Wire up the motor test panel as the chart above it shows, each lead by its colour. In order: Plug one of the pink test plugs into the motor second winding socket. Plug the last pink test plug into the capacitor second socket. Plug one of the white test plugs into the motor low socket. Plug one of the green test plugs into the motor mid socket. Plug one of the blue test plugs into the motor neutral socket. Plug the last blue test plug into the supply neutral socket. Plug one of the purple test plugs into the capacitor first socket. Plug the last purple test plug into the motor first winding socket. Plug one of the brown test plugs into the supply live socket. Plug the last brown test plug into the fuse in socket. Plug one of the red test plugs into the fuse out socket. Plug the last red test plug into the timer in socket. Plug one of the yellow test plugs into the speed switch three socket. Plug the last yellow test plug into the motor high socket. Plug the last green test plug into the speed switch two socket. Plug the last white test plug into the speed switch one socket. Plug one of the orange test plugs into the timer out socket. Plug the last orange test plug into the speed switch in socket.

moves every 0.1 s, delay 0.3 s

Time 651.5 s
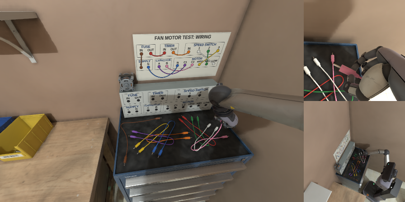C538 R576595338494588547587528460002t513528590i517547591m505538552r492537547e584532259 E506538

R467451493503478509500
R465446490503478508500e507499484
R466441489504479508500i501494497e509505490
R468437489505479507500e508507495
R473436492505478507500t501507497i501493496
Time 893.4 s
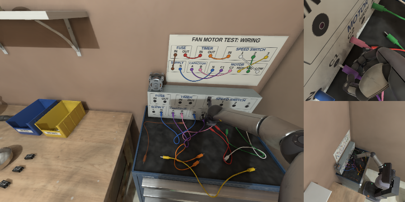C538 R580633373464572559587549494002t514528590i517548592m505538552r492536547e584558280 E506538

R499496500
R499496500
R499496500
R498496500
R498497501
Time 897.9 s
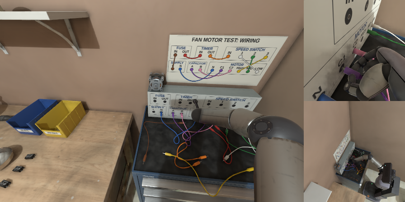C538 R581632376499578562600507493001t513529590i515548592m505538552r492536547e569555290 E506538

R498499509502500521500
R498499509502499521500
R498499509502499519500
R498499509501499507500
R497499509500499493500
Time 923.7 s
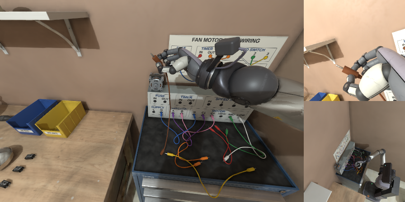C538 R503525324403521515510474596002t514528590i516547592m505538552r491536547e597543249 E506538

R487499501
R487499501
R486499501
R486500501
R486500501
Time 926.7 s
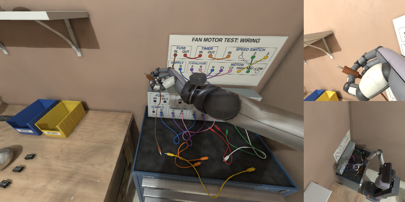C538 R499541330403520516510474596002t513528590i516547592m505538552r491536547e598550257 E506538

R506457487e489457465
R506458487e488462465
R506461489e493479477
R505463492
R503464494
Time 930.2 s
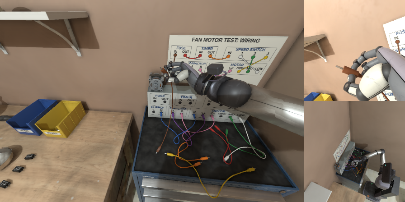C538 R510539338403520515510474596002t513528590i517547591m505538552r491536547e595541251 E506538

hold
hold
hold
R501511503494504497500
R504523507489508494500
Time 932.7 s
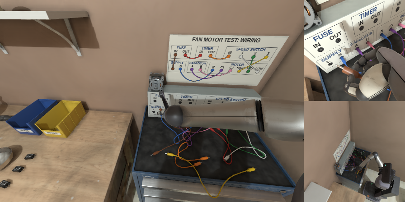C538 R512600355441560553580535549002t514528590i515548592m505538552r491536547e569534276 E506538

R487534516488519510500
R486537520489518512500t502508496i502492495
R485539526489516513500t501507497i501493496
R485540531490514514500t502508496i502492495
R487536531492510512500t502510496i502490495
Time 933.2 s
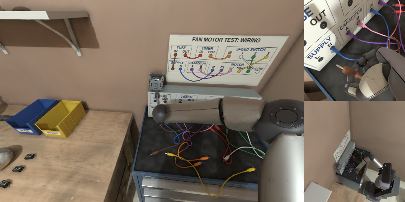C538 R507615361450564558584553514002t514528590i515547592m505538552r491536547e557544288 E506538

R489529527494506509500t502511495i502489494
R494517517497503506500t502513494i499488493
Rt503514493i498488492
R499501501t503512494i500488493
Rt503508497i500492496
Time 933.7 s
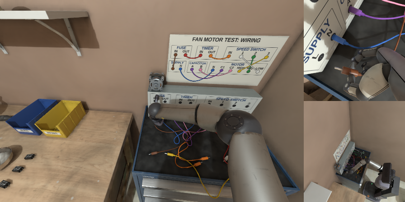C538 R502630373449563558574567493001t513529590i519547592m505538552r491536547e550559296 E506538

Rt503506498i501493497
hold
Rt502507497
hold
hold
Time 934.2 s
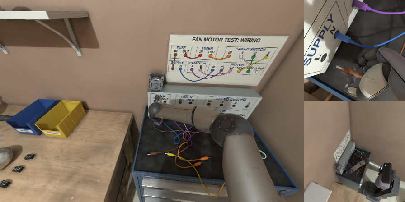C538 R501631374448562558573568492002t513528591i515547592m505538552r491536547e550560297 E506538

R499501503500504500500
R498502507500507499500
R498504510501510499500
R498503511501510499500
R499502511
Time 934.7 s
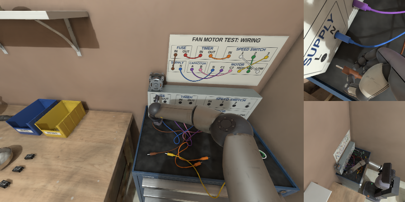C538 R502631374448562559573568492002t514528590i515547593m505538552r491536547e550560297 E506538

R500500510501504500500
R500499508
R500499506
R499499504
R499499503
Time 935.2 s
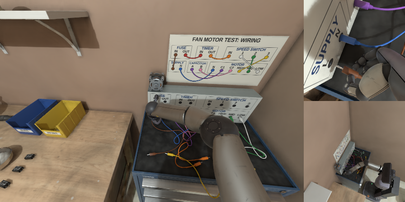C538 R502632379456562565572568484002t514528590i515547593m505538552r491536547e544564298 E506538

hold
R500498501
R500497501
R500496501
hold
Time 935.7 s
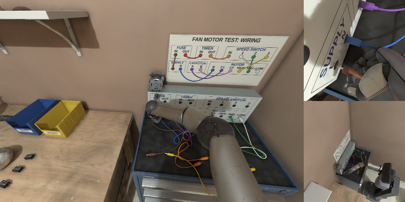C538 R502632381456562565572568484002t514528590i515547593m505538552r491536547e543566298 E506538

R500498501
hold
Rt501508497i502492495
Rt501509496i502491494
Rt502511495i502489493
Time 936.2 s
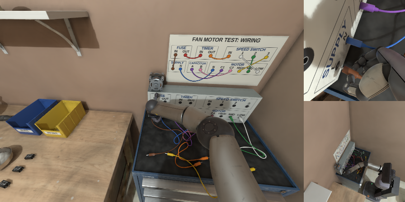C538 R502632382456562565572568484002t514528590i515547593m505538552r491536547e543566299 E506538

Rt502512494
Rt502513493i502487492
R500498500t502514493i502486491
R502497499
hold
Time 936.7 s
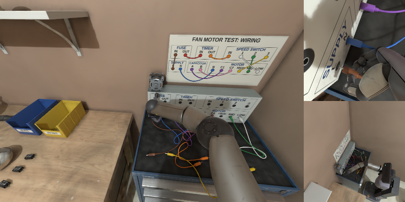C538 R502632382456562565572568484002t514528590i516547592m505538552r491536547e543566299 E506538

R502497500t503514493
hold
R500498501
R500498502501501498500
R500498503502502494500
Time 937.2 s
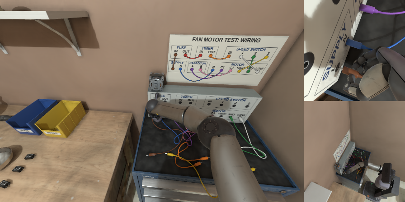C538 R503631382456562565572568484001t513529590i516547592m505538552r491536547e544565298 E506538

R500498503503503489500
R499497504503503486500
R499497504503503484500
R499497504503503483500
R499497503503503482500
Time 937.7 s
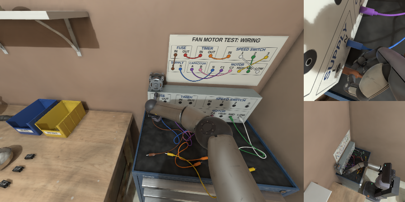C538 R503631383462564567576563483001t513529590i516547592m505538552r491536547e539565299 E506538

R499497503503502481500
R499497503501502482500
R499497503500501483500
R500497503499500486500
hold
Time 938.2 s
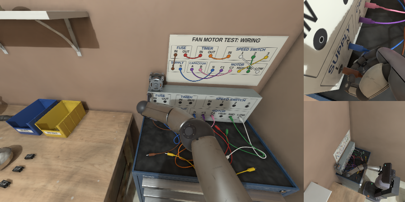C538 R503631384481569570589543482001t513529590i516547592m505538552r491536546e528569298 E506538

R500498503
hold
hold
hold
R500498504501500504500t504516491i503484489
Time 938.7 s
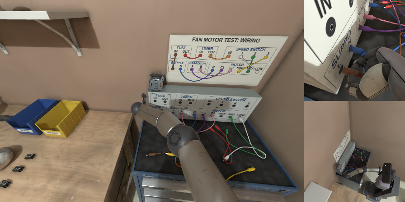C538 R504631384491572568594529481001t513529590i516548592m505538552r491536546e522573298 E506538

R500498506501500510500t504518490i503482488
R500498507502500515500
R501498507502500519500t505518489i504482487
R501498507503499520500
R501498508503499521500
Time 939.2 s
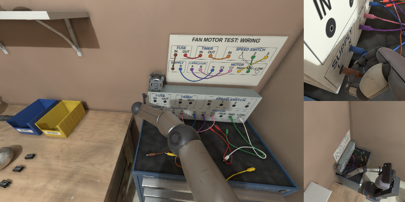C538 R504631384488572569593533481001t512529590i515548592m505538552r491536546e524572298 E506538

R501498508503500521500
R501498507502500519500
R501497505501500507500
R500497505500500493500
R500497506499500483500
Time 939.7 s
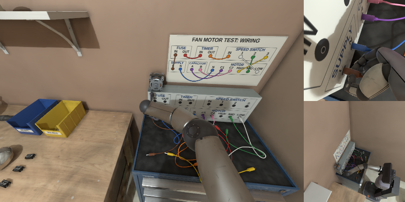C538 R503631386468562571578560483001t512529590i515548592m505538552r491536546e537567299 E506538

R499497506499500478500
R500497507498500477500
R500497507498500477500
R500497506499500483500
hold
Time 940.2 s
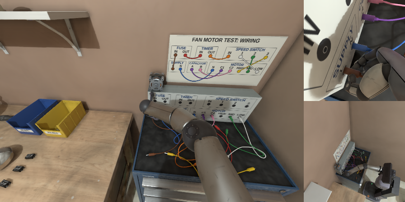C538 R503631386476567570585549482001t512530590i515548592m505538552r491536546e529571299 E506538

hold
hold
hold
R500497501t505515492i504483489m500499501r500500501
R500497497t504507496i502491494m500499504r501499504
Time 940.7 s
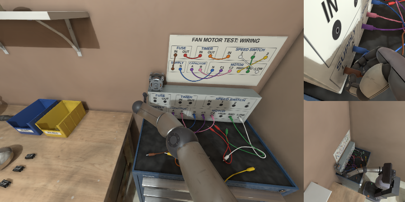C538 R503631386488572569592533481001t512530589i515549592m505538552r491536546e522575298 E506538

R499496495t503498500i500502498m500498508r501498507
R499494494t502495501i499506499m500500506r500500506
R499490493t501494501m500500505r500499506
R499486491500499500500i499504500m500501503r500499505
R500484488499492499500t500498500i500501500r500499503
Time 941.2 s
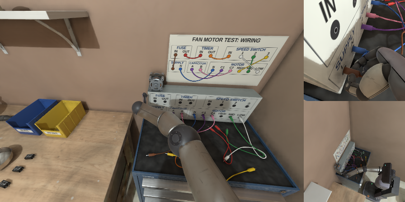C538 R503630385488571569593533482002t514529589i515551592m505536558r492534551e524571297 E506538

R501484484498485497500m500500502r500500501
R503485480497479496500r500500499
R504487479497477495500
R506489480497477494500e526467492
R507492482497477493500
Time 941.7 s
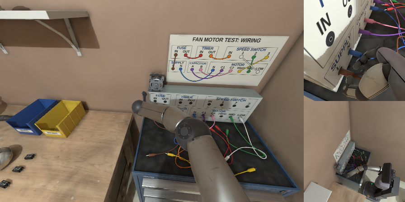C538 R503625380483572567595531491009t514524590i515555591m505537562r492534556e532560297 E506538

R508494484498477493500
R509497484498477493500
R510498482498477493500
R510499480499477493500
R509500478500477493500
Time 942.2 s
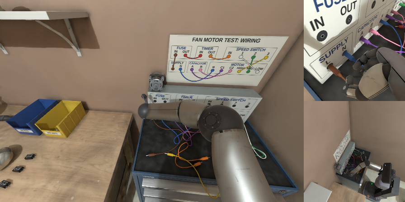C538 R505622373470576557595524519009t514524590i515555591m505537562r492533556e540550294 E506538

R509501476501477493500
R509502474502477493500
R509502471502477494500
R508503469503477495500
R508504468503477496500
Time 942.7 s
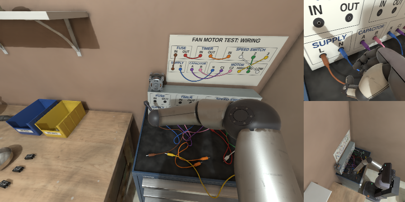C538 R509622364460581544584513552009t514524590i515555591m505537562r492533556e552542288 E506538

R507504467504476497500
R506504466504476497500
R506505465503476498500
R506505465503476498500
R506505466502476499500
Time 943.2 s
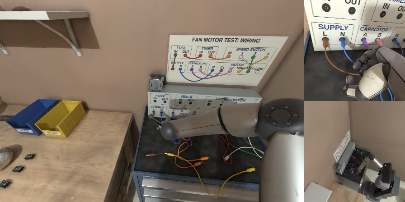C538 R512624352454582534565505576009t514524590i515555591m505537562r492533556e561539284 E506538

R506506466501476499500
R505507467500476500500
R503508469499476500500
R500509473499476500500
R495510477499475500500
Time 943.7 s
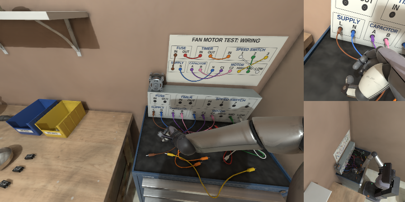C538 R515626336446582518532501595009t514524590i515555591m505537562r492533556e579541275 E506538

R490513482500476499500
R487514488501478499500
R489510494501485499500
R493505497
hold
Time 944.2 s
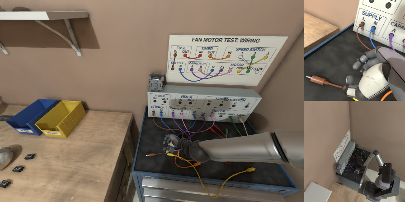C538 R514630326443582499501501600009t514524590i515555591m505537562r492533556e586546272 E506538

R499500499
hold
hold
R492503499500499500500
R485506498500497500500
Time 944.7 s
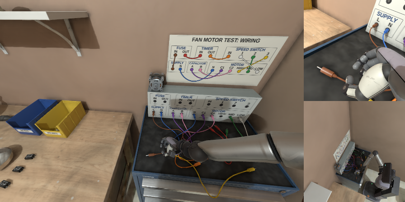C538 R512633324444583493487500599009t514524590i515555591m505537562r492533556e586549273 E506538

R479508498500496500500
R478508498500496500500
R478508498500496500500
R479509497500496500500
R483511497
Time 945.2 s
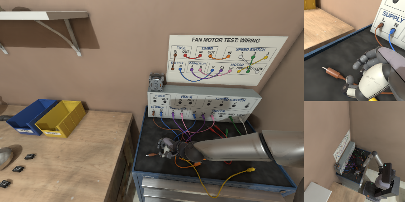C538 R508635324444583491484500599009t514524590i515555591m505537562r492533556e585550276 E506538

R489513498
R493512499
R496510499
R497508499
R497507499
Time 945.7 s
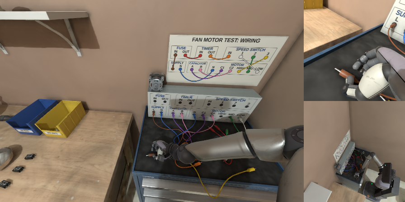C538 R501639323445583488480501598009t514524590i515555591m505537562r492533556e581554281 E506538

hold
hold
hold
Rt500504500i500496500
hold
